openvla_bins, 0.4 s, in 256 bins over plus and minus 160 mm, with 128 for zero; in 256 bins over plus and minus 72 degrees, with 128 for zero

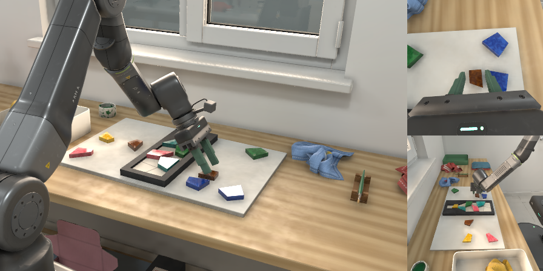R 17 77 1198, 46 87 17, -38 37 -85, 44. Base. Camera 605, 3 -91 -41

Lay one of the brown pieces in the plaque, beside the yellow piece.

128 136 132 128 128 128 103 128 128 128
